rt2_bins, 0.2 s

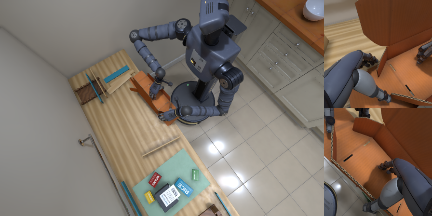R 384 -93 829, -20 -6 -98, 94 27 -21, 96, tips 19 -9 123, 21 106 124, 6 111 124, -13 106 122, -28 104 102. L 437 75 843, -4 -50 -87, -100 9 -1, 91, tips 15 6 125, 19 -100 125, 4 -100 125, -12 -101 122, -28 -100 105. Base. Camera 610 377 1995, -14 -28 -95, -82 57 -5

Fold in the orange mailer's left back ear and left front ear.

0 128 128 128 128 128 128 2 129 129 129 128 128 128 127 127 129 128 128 128 128 128 128 128 155 129 124 128 122 0 128 130 127 128 127 128 128 128 128 128 128 128 128 128 128 128 128 128
